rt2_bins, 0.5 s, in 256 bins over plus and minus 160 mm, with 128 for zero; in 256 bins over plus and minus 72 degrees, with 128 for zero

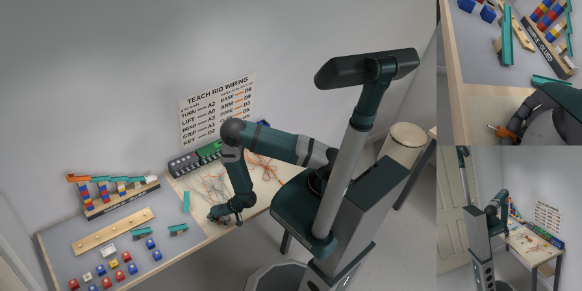R 367 225 -4, 0 0 -100, 83 56 0, 2, tips 18 34 106, 18 59 107, 7 44 74. Base. Camera -348 838 1449, 53 -45 -71, -63 -77 1

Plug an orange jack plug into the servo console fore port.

0 129 127 128 128 128 128 254 129 139 121 130 118 121 128 128 124 128 128 128
